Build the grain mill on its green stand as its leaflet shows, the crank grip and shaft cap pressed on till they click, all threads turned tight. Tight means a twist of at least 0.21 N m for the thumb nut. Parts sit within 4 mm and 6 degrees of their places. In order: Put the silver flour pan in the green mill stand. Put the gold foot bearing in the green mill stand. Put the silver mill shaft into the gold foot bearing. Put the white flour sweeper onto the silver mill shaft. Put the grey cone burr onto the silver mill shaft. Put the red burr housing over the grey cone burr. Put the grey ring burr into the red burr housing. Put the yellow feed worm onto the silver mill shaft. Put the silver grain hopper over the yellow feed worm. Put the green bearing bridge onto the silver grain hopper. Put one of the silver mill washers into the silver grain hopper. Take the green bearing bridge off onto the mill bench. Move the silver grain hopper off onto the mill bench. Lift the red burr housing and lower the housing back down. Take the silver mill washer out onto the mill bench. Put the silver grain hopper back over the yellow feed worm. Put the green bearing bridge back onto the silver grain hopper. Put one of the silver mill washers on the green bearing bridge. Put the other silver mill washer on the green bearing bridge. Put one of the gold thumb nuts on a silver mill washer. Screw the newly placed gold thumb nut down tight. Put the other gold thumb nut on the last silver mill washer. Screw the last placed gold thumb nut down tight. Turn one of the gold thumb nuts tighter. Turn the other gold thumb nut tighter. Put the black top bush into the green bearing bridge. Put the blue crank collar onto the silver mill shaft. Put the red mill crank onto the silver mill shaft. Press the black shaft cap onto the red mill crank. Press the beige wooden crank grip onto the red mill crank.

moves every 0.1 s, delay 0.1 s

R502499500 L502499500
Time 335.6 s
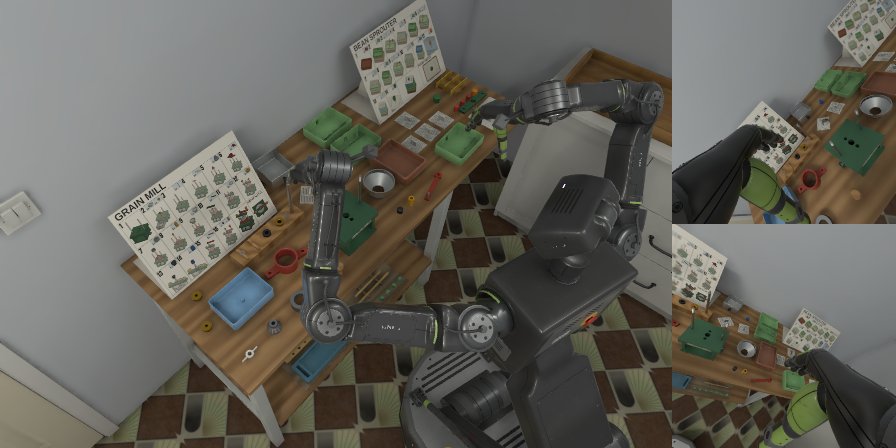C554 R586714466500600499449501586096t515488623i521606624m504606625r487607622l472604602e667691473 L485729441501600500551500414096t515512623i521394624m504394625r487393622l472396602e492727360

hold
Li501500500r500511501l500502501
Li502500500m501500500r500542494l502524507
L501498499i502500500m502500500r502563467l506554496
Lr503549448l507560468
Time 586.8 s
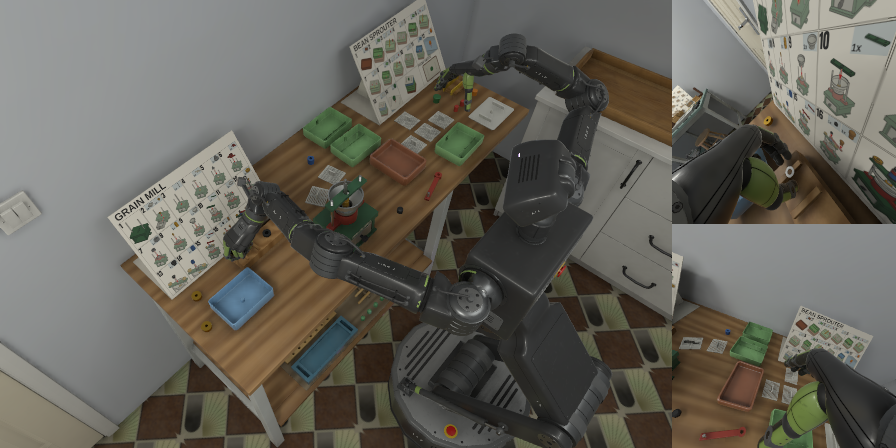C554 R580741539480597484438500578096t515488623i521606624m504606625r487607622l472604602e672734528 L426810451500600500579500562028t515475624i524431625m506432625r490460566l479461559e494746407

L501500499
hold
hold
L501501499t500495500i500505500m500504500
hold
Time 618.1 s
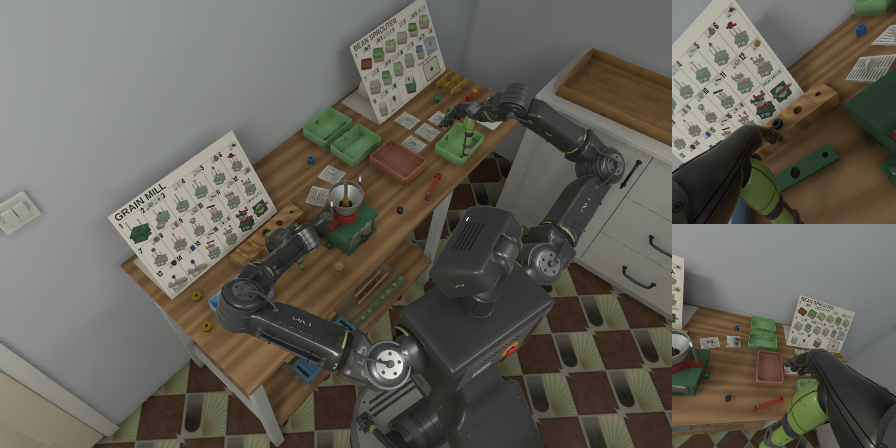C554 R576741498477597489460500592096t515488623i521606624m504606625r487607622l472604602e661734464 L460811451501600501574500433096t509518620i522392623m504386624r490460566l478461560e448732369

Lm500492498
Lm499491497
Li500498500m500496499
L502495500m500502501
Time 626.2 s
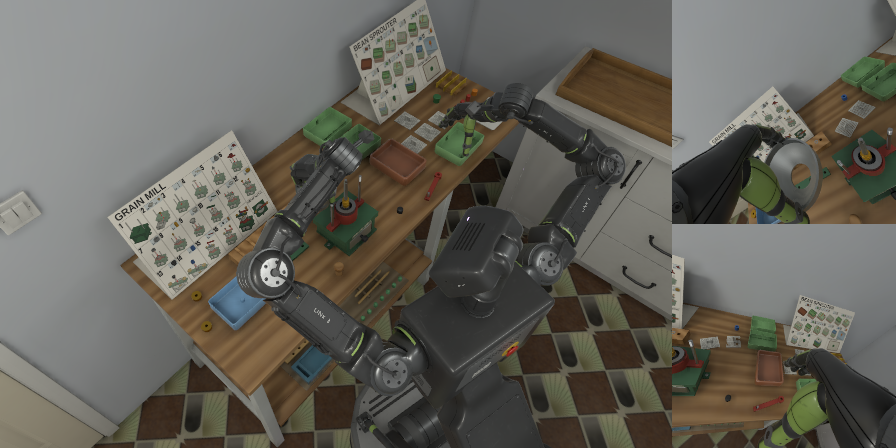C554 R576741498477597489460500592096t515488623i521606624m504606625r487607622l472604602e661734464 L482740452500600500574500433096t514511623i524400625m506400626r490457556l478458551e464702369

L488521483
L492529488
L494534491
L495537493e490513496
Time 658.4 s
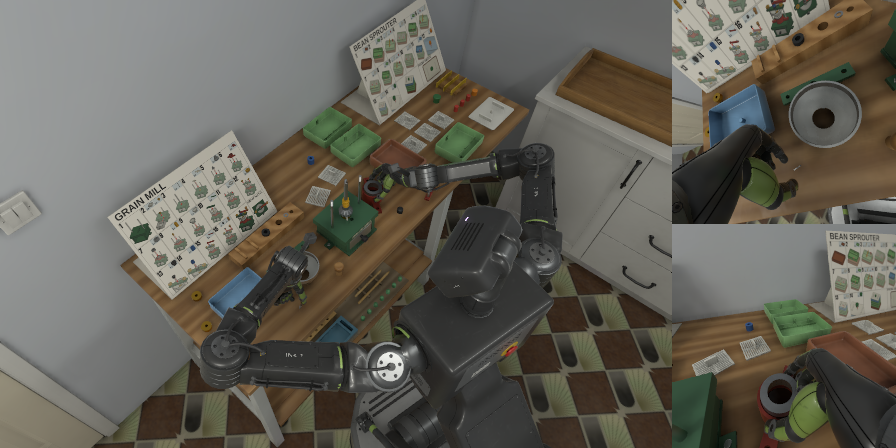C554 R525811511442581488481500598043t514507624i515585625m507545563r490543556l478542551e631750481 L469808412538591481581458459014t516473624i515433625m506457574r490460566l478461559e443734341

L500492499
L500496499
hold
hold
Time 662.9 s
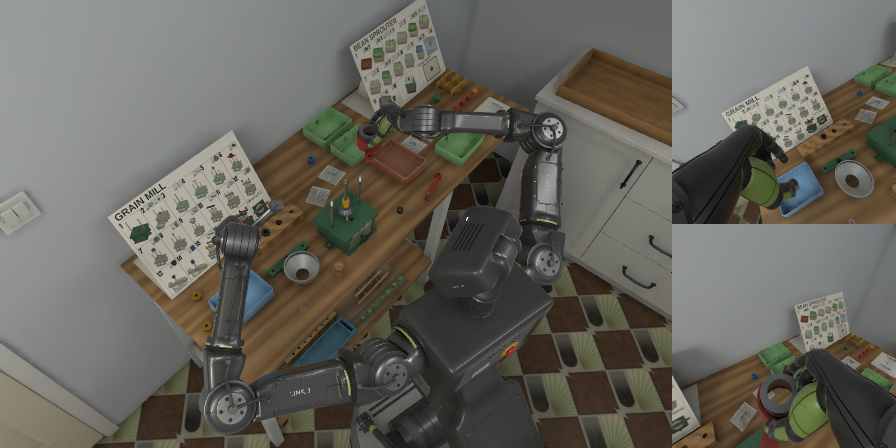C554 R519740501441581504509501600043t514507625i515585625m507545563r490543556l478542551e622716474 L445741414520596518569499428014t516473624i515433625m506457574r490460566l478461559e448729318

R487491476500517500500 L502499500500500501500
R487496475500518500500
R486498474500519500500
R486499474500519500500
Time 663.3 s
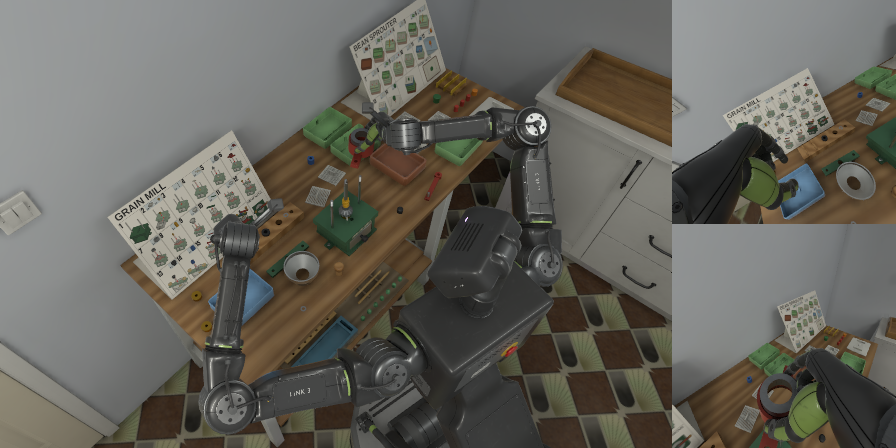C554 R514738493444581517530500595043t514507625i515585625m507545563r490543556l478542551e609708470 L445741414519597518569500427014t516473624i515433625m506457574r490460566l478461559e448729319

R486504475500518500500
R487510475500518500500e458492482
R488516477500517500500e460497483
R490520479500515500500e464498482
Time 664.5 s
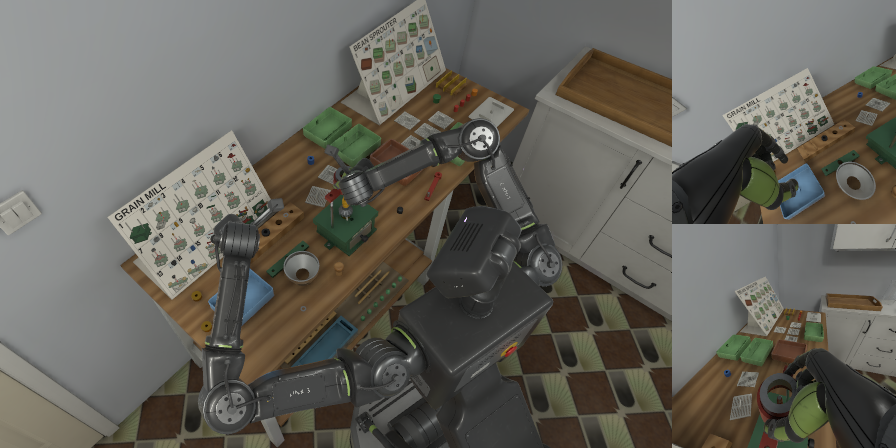C554 R503757476458581541570501571043t514507625i515585625m507545563r490543556l478542551e577705458 L445741414519597518569500428014t516473624i515433625m506457574r490460566l478461559e448729319

hold
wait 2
L503499500
hold
hold
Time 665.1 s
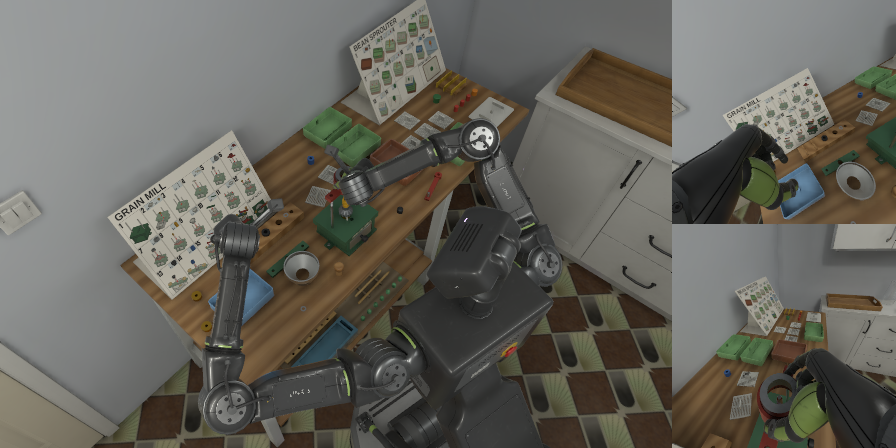C554 R503757476458581540570501571043t514507625i515585625m507545563r490543556l478542551e577705458 L445741414519597518569500428014t516473624i515433625m506457574r490460566l478461559e448729319

hold
R502498500
R502499500500499499500
R502501500
R502502500
R502502500
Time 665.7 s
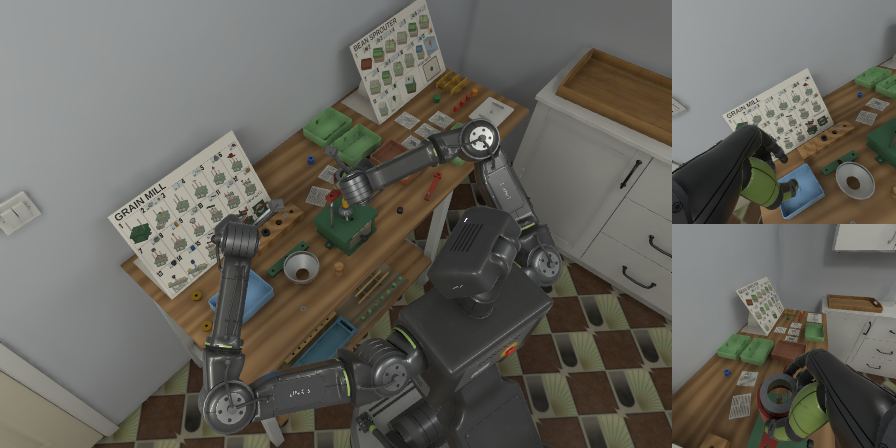C554 R504758476458582540569500572043t514507625i515585625m507545563r490543556l478542551e577705459 L446741414519597518569500428014t516473624i515433625m506457574r490460566l478461559e448729319

R502501499
hold
hold
hold
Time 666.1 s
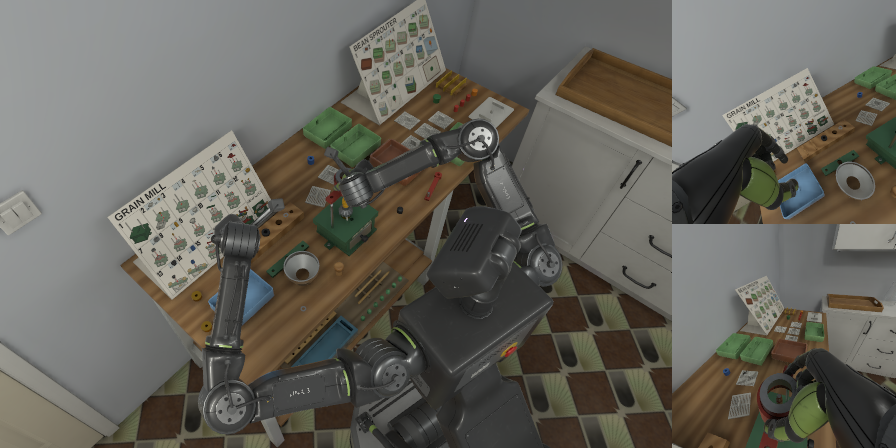C554 R504759476458582540569500572043t514507625i515585625m507545563r490543556l478542551e577705459 L446741414519597518569500428014t516473624i515433625m506457574r490460566l478461559e448729319

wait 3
R501498499
hold
R502498499
hold
hold
R502499500
R502501500
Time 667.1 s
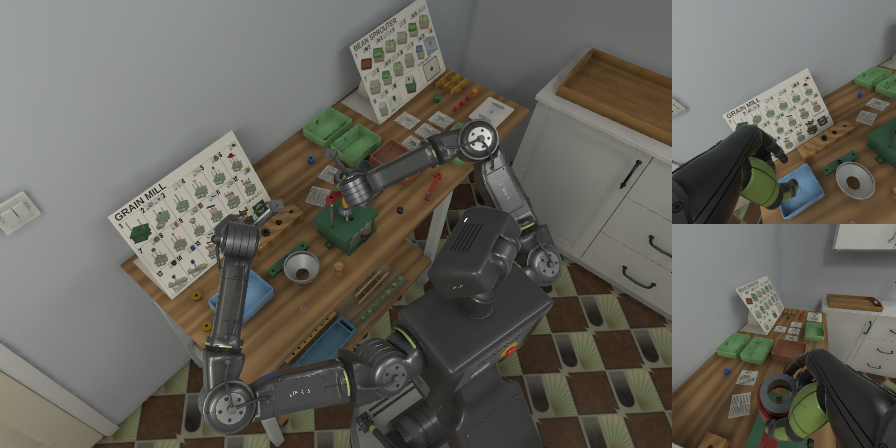C554 R503759476458582540569500572043t514507625i515585625m507545563r490543556l478542551e577705459 L446741414519597518569500428014t516473624i515433625m506457574r490460566l478461559e448729319

R502502499
R502503499
R502506499
R501507499
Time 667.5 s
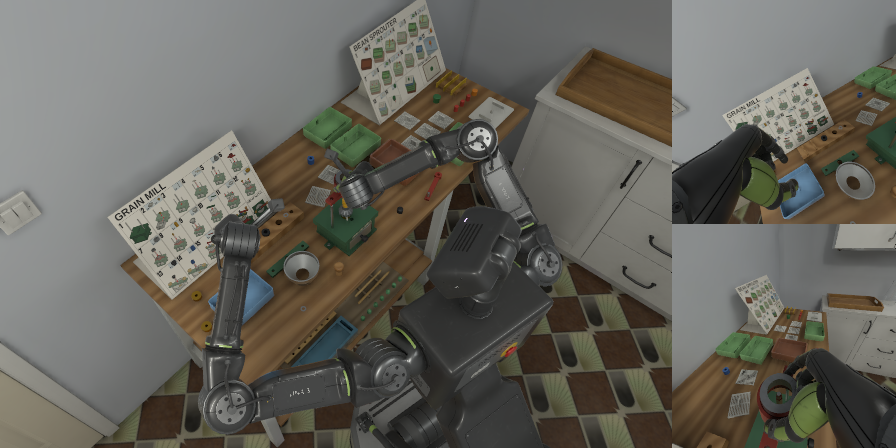C554 R504761476458582540569500572043t514507625i515585625m507545563r490543556l478542551e577706459 L446741414519597518569500428014t516473624i515433625m506457574r490460566l478461559e448729319

R501506499
R502505500
hold
R503500500
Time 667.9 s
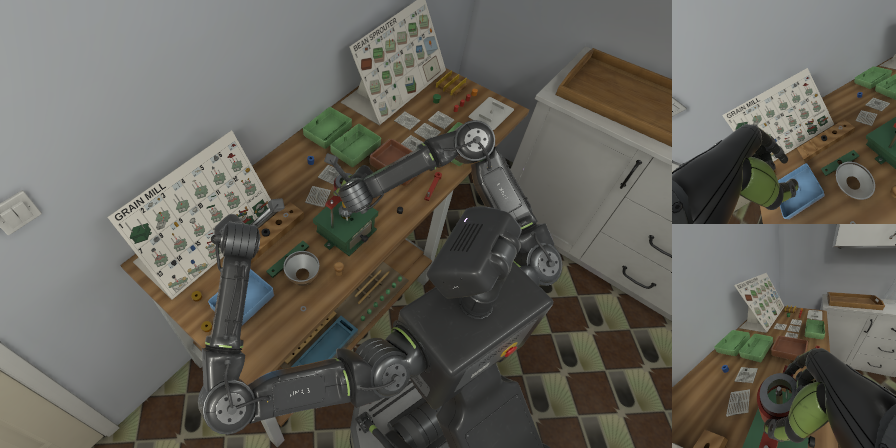C554 R503765476458582540569500572043t514507625i515585625m507545563r490543556l478542551e576708460 L446741414519597518569500428014t516473624i515433625m506457574r490460566l478461559e448729319

R502499500
R500499500499501500500
R500498499499500500500
R501498498500499500500
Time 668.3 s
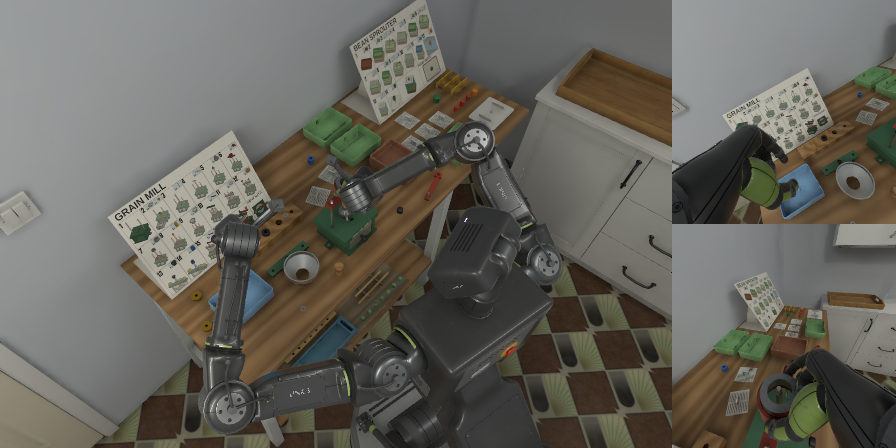C554 R504765476458582540569500572043t514507625i515585625m507545563r490543556l478542551e576708460 L446741414519597518569500428014t516473624i515433625m506457574r490460566l478461559e448729319

R503498498
R503498498500501501500
R503499499500501501500
R502499501500499500500
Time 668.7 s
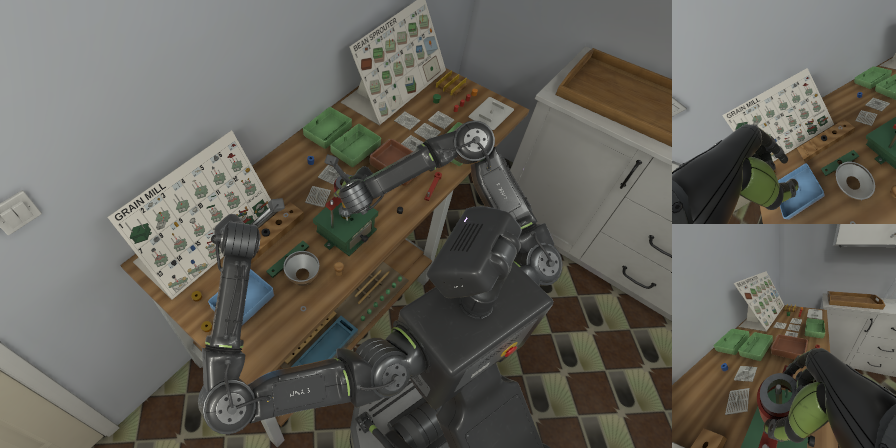C554 R504765476458582540570501572043t515507625i515585625m507545563r490543556l478542551e576708460 L446741414519597518569500428014t516473624i515433625m506457574r490460566l478461559e448729319

R501499501
R501499499500500500500
hold
hold
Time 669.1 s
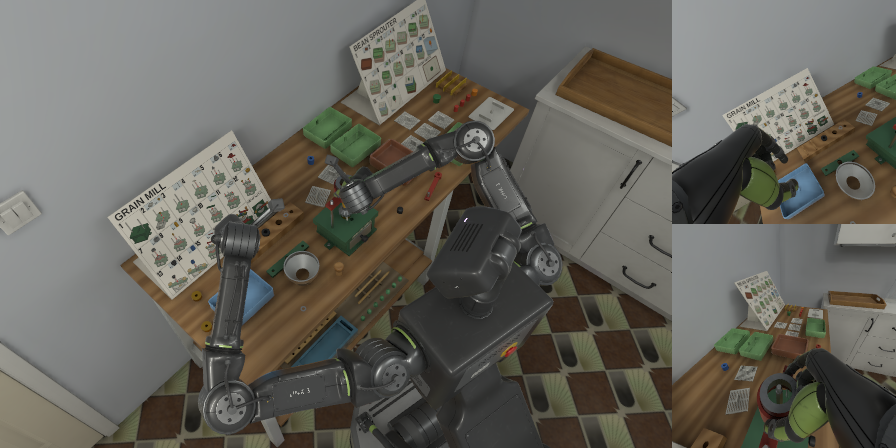C554 R503766476458582539569501572043t515507625i515585625m507545563r490543556l478542551e576708460 L446741414519597518569500428014t516473624i515433625m506457574r490460566l478461559e448729319

Rt502528497
hold
R502500500
R502509499
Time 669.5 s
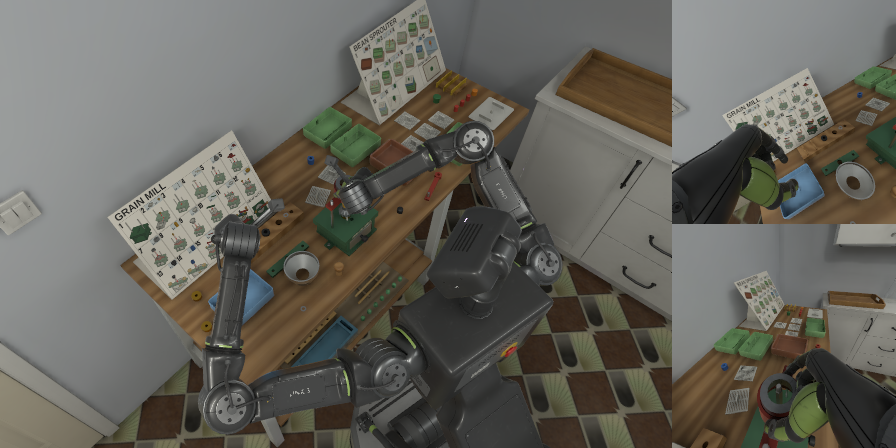C554 R503766476458582539569501572043t514507625i515585625m507545563r490543556l478542551e576708460 L446741414519597518569500428014t516473624i515433625m506457574r490460566l478461559e448729319

R502519499
R502526499
R501529499
R501531499
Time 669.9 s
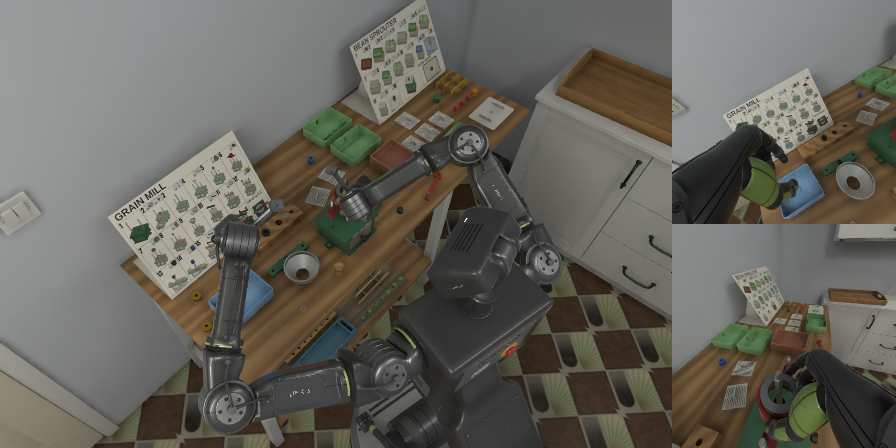C554 R504776476458582539569501572043t514507624i515585625m507545563r490543556l478542551e574712462 L446741414519597518569500428014t516473624i515433625m506457574r490460566l478461559e448729319

R502530499
R502524499
R502518499
R502512499
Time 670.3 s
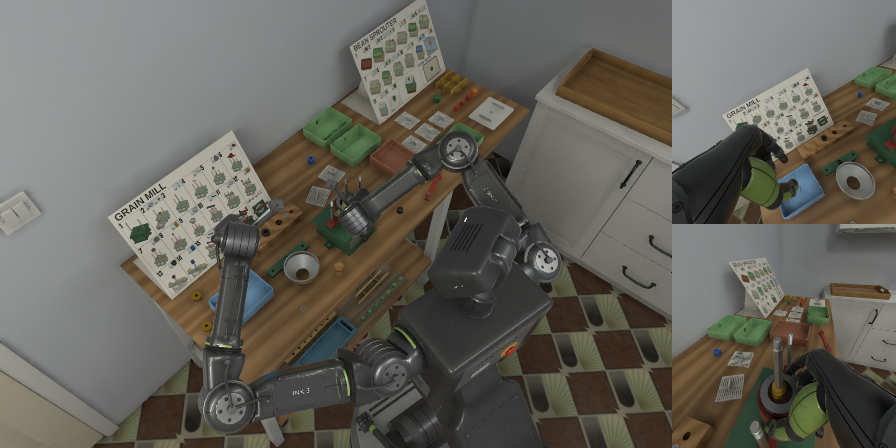C554 R503787476458582539569501572043t514507625i515585625m507545563r490543556l478542551e570719463 L446741414519597518569500428014t516473624i515433625m506457574r490460566l478461559e448729319

R502507499
hold
R502499499
hold
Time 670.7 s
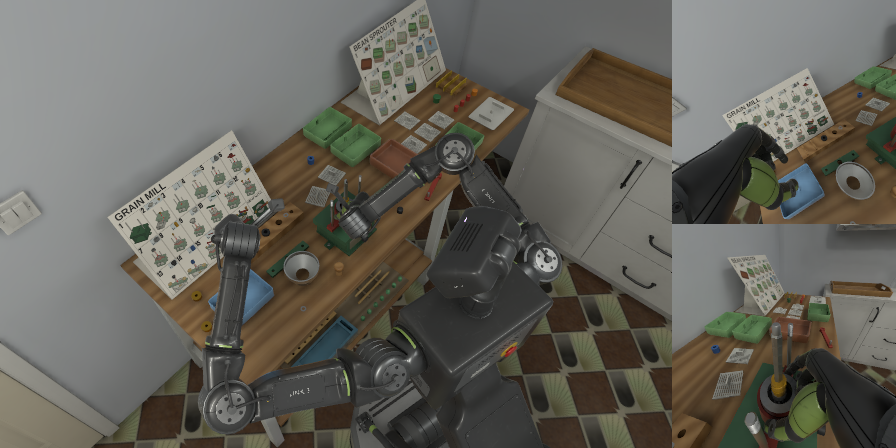C554 R504792476458582540569501572043t514507625i515585625m507545563r490543556l478542551e569721464 L446741414519597518569500428014t516473624i515433625m506457574r490460566l478461559e448729319

hold
R501499499t501514499i501485499
Rt499500500i499500500
Rt500498500i500502500
Rt500496500i500504500
Rt501494500i501506500m500499503r500499502l500499501
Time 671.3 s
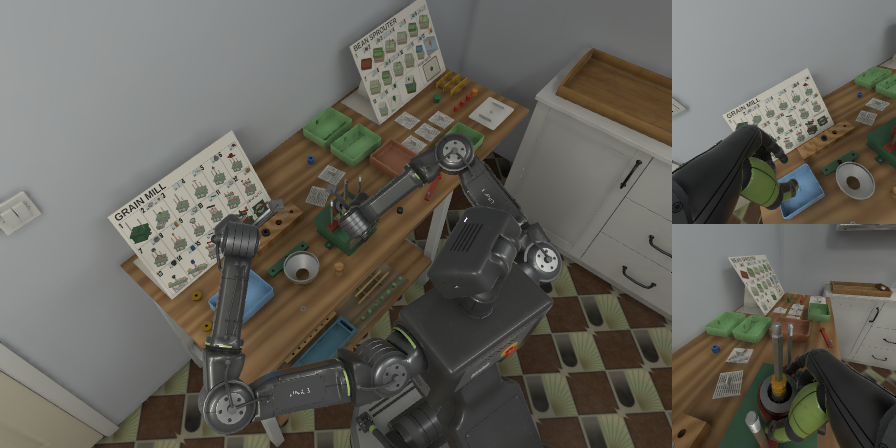C554 R503792476458582540569501572046t514505624i514588625m507545563r490543556l478542551e569721464 L446741414519597518569500428014t516473624i515433625m506457574r490460566l478461559e448729319

R502499500t501496500m500499507r500497503l501497503
Rm500498507r500498506l500498504
Rm500500506r500499504l501498504
Ri500499500m500500505r500500503l501500505
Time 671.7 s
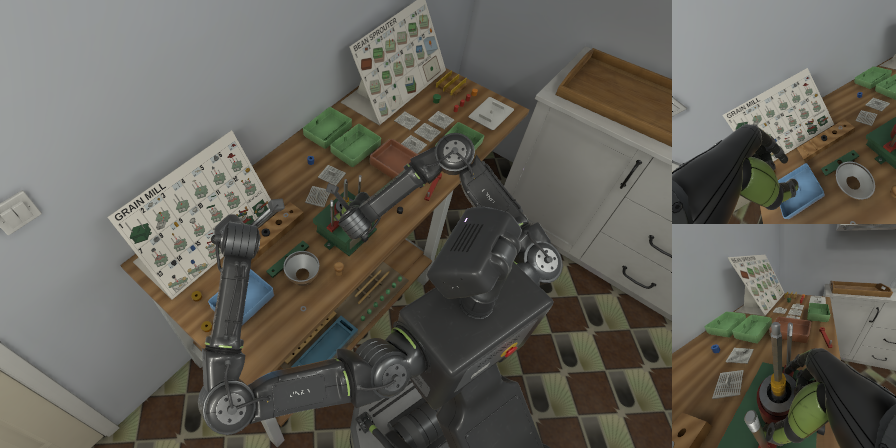C554 R504792476458582539569501572053t515500625i515593625m507544569r490540560l478540554e569721464 L446741414519597518569500428014t516473624i515433625m506457574r490460566l478461559e448729319

Rr500500502l501500504
Rr500500502
Rr500500502l500500502
Rr500500502
Rm499500501r500500502 Lt499501501i500498501m500500502
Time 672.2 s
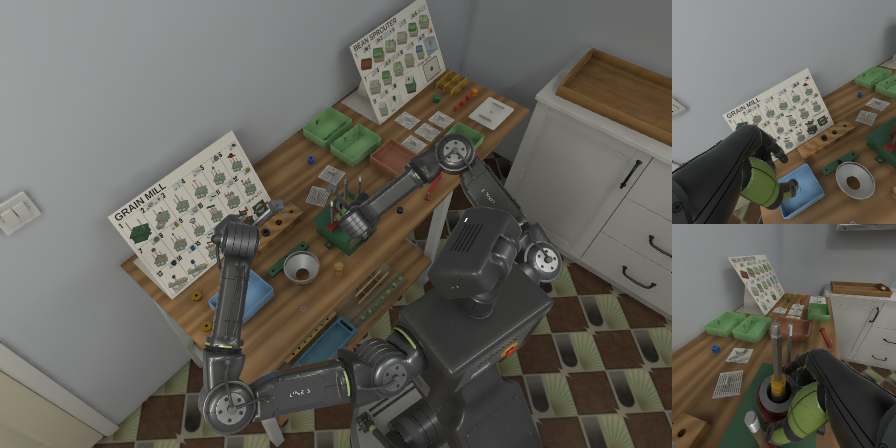C554 R504792476458582539569501572052t515500625i515592625m507543574r490540565l479539559e569721464 L446741414519597518569500428014t516473624i515433625m506457574r490460566l478461559e448729319

Lt499509502i500488502m499499510
Lt499523502i502476502m498485535
Lt500532499i506470499m498463546
Lt501528496i506477497m499443536
Li506486497m502457515
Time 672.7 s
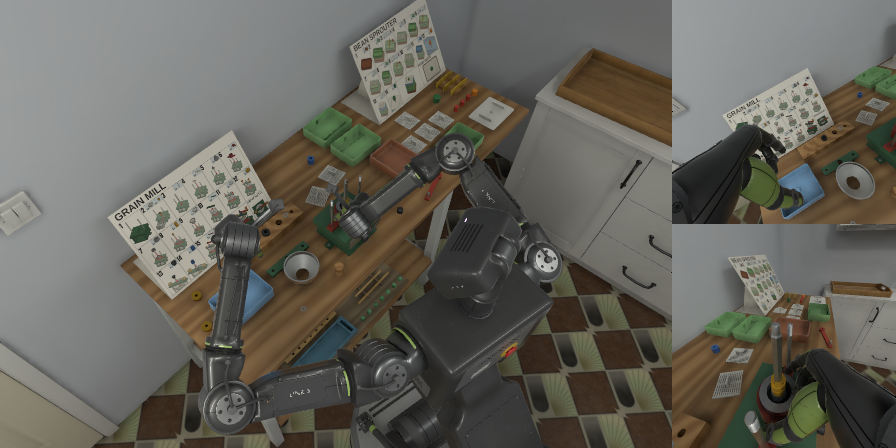C554 R504791476458582539569501572052t515500625i515592625m506543574r490540566l479539560e569721464 L446741414519597518569500428042t514490627i516413628m505451600r490460566l478461559e448729319

Lm502475502
Rm501501501 Lm502489499
Lt500501500m500494500
Lt500499501i499498499m498498500
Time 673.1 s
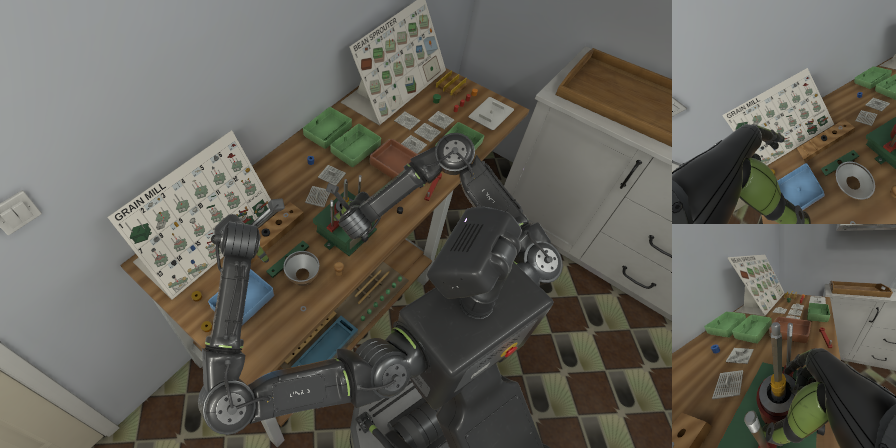C554 R504792476458582539569501572052t515500625i515592625m506543574r490540566l479539560e569721464 L446741414519597518569500428096t515511623i523394624m506397625r490460566l478461559e448729319

Rm500500501 Lt499506498i499490495m498489498
Lt499507498i499491496m498488498
Lm499490498
Li500493497m500495499
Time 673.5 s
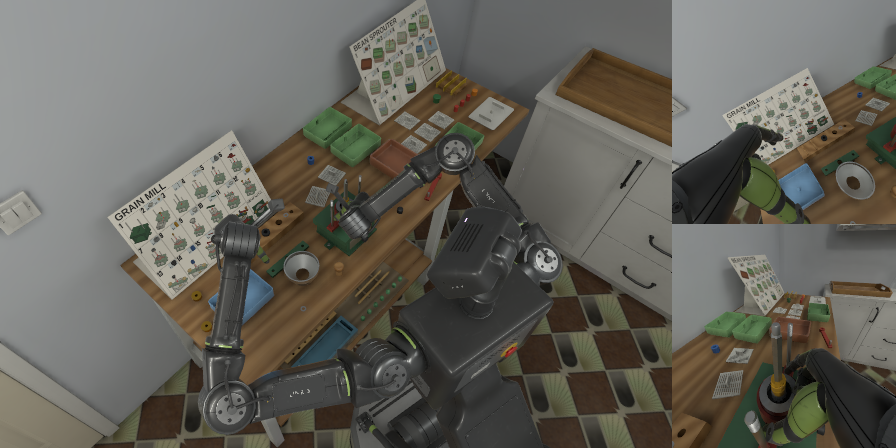C554 R504791476458582539569501572053t515500625i515592625m507544574r490540566l479539560e569721464 L446741414519597518569500428096t515516621i522389622m504385624r490460566l478461559e448729319

hold
hold
Rm499500501 Lm500499500
hold
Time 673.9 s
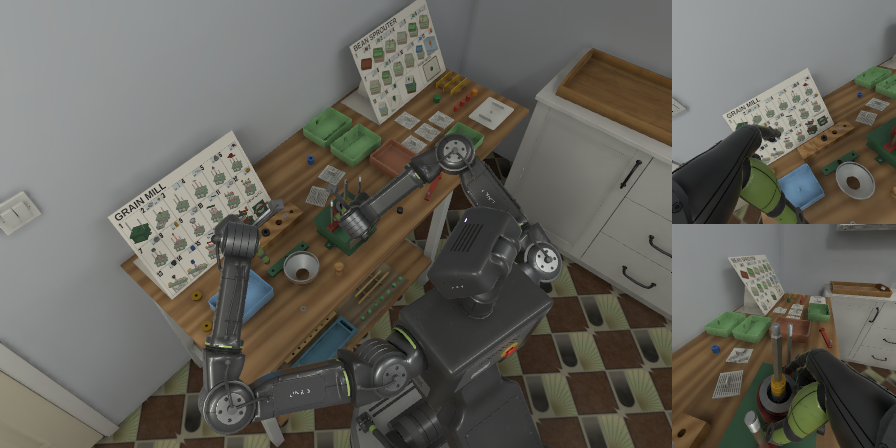C554 R504791476458582539569501572052t515500625i515592625m506544575r490540566l479539560e569721464 L446741414519597518569500428096t514519620i522383619m504380623r490460566l478461559e448729319

hold
R504498497 L506509505499500501500
R508496494 L511520510498499502500
R514492489m501500500 L516530514497499503500
R519490483m501500499 L519535516497499504500
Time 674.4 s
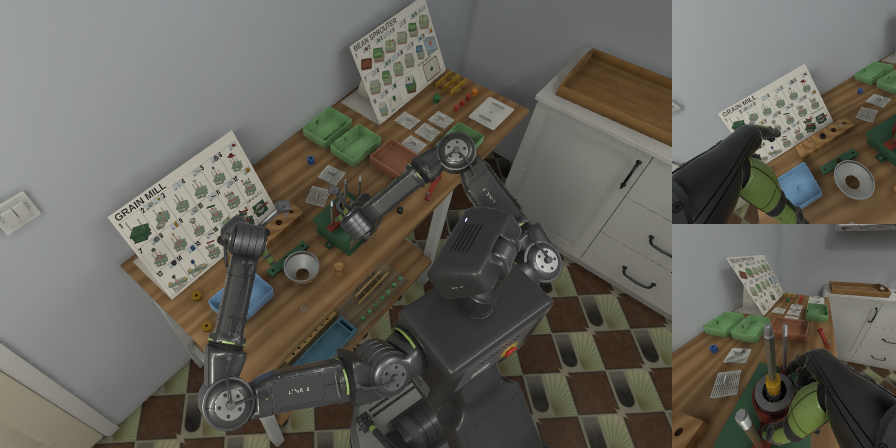C554 R505791474458582539569501572052t515500625i515592625m506544575r490540566l479539560e570721464 L448746416518597516569499428096t514519620i522383619m504380623r490460566l478461559e448729320

R524487478 L521539517496498504500
R528486479500499500500 L521539517496498504500e497494520
R530484486500495498500 L521540518496498504500e497492523
R530482496499492497500 L521539518497498504500e498493529
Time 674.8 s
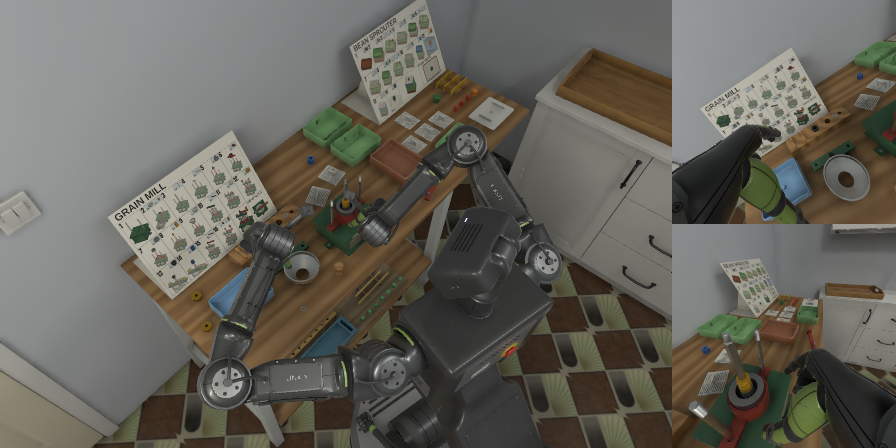C554 R516785465458582539568500573052t515500625i515592625m507544574r490540566l479539560e574715464 L457765424511599510571499430096t514519620i522383619m504380623r490460566l478461559e446727327

R530479507499488496500 L521540519497498504500
R529478515499485495500 L520539518496499504500
R530477518499484495500e559487508 L520540518496499504500
R530477518499483495500e563491505 L519538517497498504500
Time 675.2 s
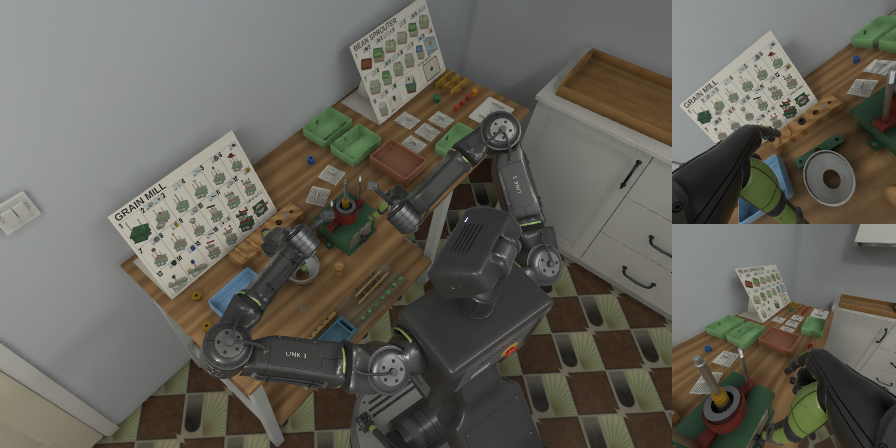C554 R529777469456585529552497585052t515500625i515592625m507544574r490540566l479539560e592709468 L465783432505600504573499431096t514519620i522383619m504380623r490460566l478461559e446725342

R530477518499483494500 L517532514497498503500
R530477519499483494500 L513524511498499503500
R530477519499483494500 L508513505
R529477518499484495500 L503503501
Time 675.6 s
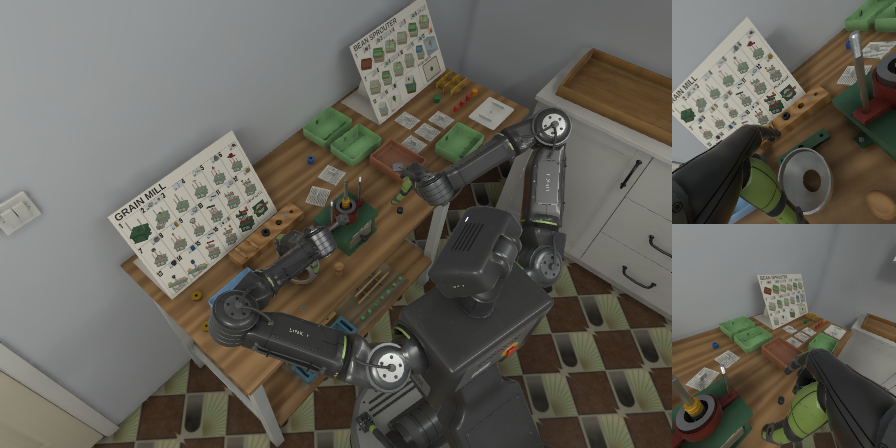C554 R540768476457588518531496595052t515500625i515592625m507544574r490540566l479539560e621707470 L471796437501600500574499433096t514519620i522383619m504380623r490460566l478461559e447726359

R528476518499484495500 L500499499500500500500
R528477518499483494500
R528477518499483494500
R528477518500483495500
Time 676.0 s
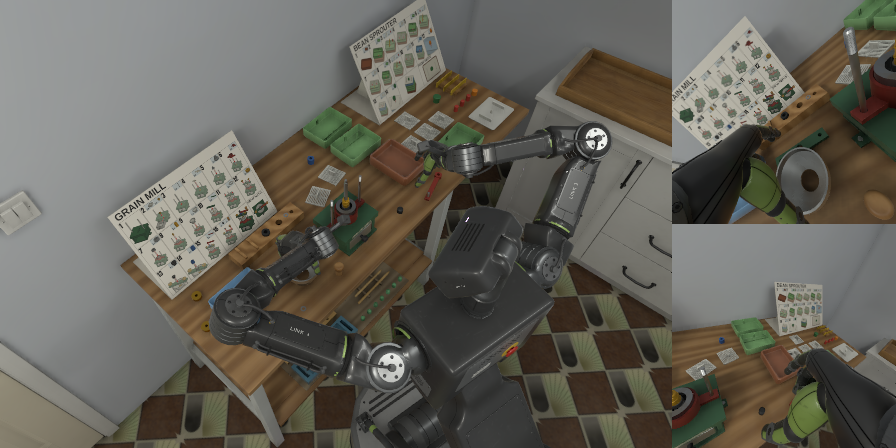C554 R554757485462592505503496600052t515500625i515592625m507544574r490540566l479539560e646716466 L471797438500600500574500433096t514519620i522383619m504380623r490460566l478461559e447727360

R528477518500483495500e530518488
R528478518499483494500
R527478517499483494500
R526479516499484495500 L500499499
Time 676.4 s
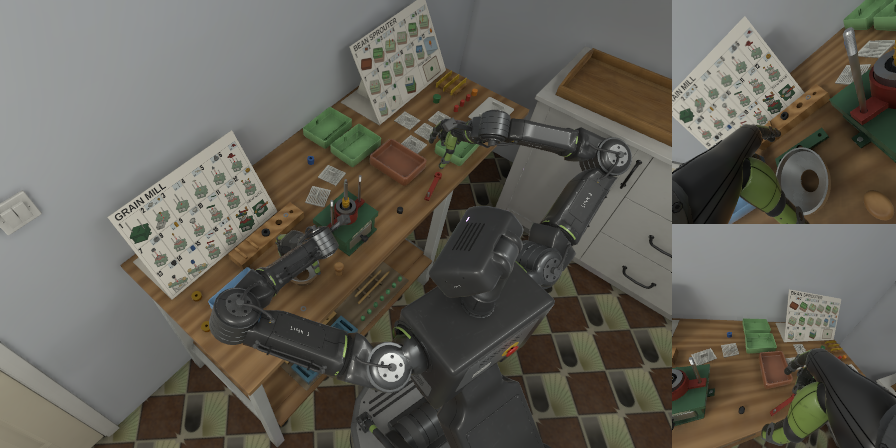C554 R566747493469595494477498597052t515500625i515592625m507544574r490540566l479539560e659724462 L471797438501600500574500433096t514519620i522383619m504380623r490460566l478461559e447727360

R522481513500487495500
R517485510500490496500
R509491505500494498500
hold
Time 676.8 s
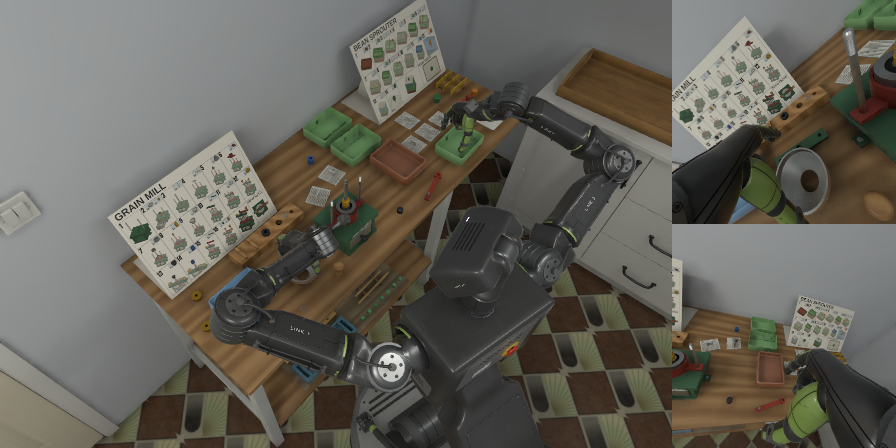C554 R575740499476596489460501592052t515500625i515592625m507544574r490540566l479539560e663727460 L471797438500600500574500433096t514519620i522383619m504380623r490460566l478461559e447727360

hold
R500499498
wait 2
L499499498
R499499498
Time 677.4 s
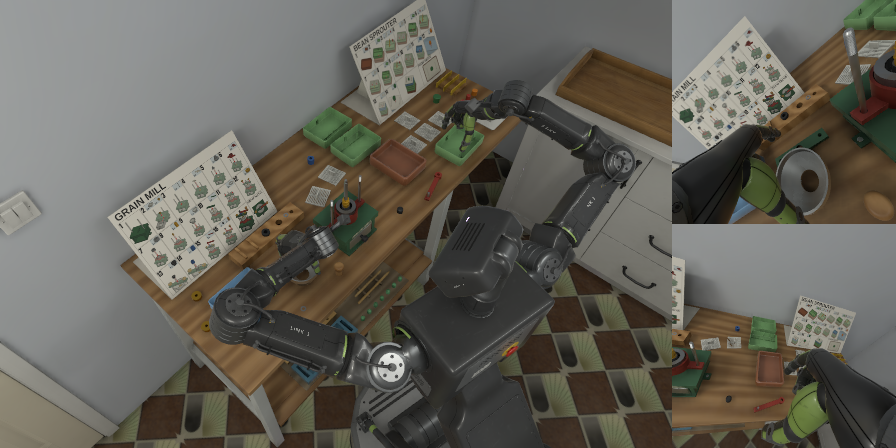C554 R575740499476596488460501592052t515500625i515592625m507544574r490540566l479539560e663728460 L471797438500600500574500433096t514519620i522383619m504380623r490460566l478461559e447727360

L499499498
hold
hold
hold
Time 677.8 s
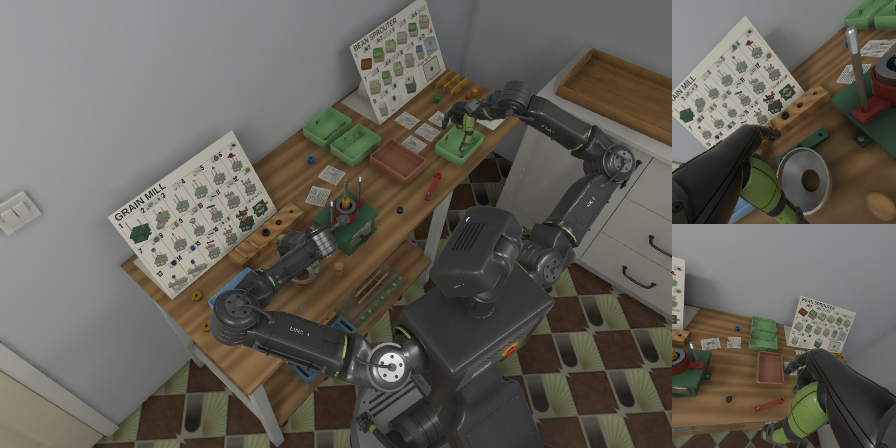C554 R575740499476596489460501592052t515500625i515592625m507544574r490540566l479539560e663728460 L471797438500600500574500433096t514519620i522383619m504380623r490460566l478461559e447727359

L500506498
L500513498
L500517498e500504505
L500515499e500504505
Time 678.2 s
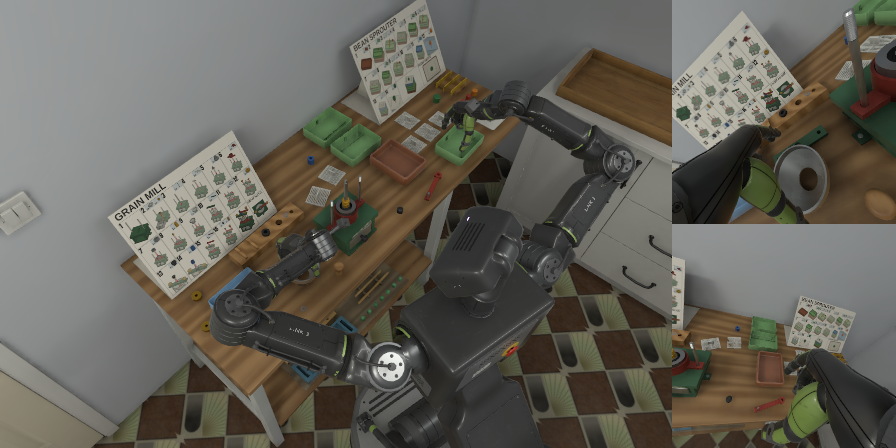C554 R575740499476596489460501592052t515500625i515592625m507544574r490540566l479539560e663728460 L471801437500600500574499433096t514519620i522383619m504380623r490460566l478461559e446728360

L500513499
L500511499
L500509499
L500507498
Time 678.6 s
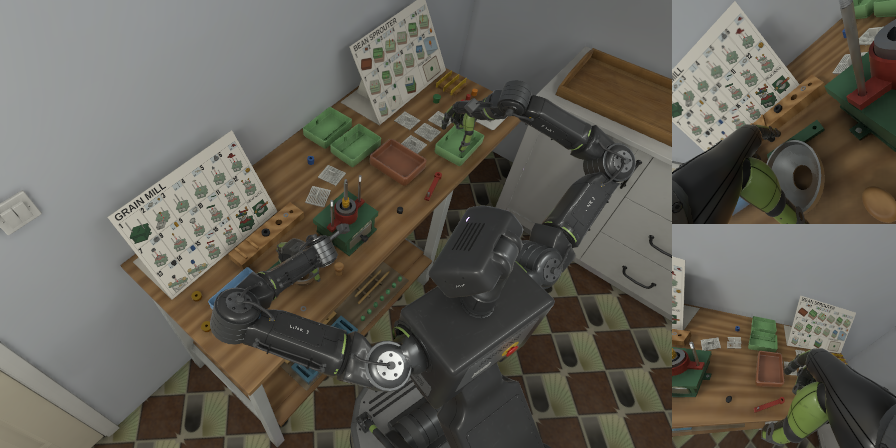C554 R575740499476596489460501592052t515500625i515592625m507544574r490540566l479539560e663728460 L471807437500600500574500433096t514519620i522383619m504380623r490460566l478461559e446731362

hold
L500500499
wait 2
Lt501489504i501520507m502519503
hold
